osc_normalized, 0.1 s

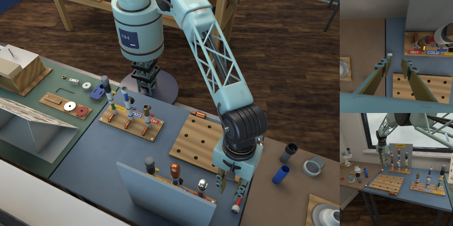R 807 813 117, 11 10 -99, -11 -99 -11, 39. Base. Camera 1170 773 977, -54 -27 -80, -42 91 -2

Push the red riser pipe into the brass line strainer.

[0.031, 0.059, -0.050, 0.000, 0.000, 0.000, 0.55, 0.000, 0.000, 0.000]
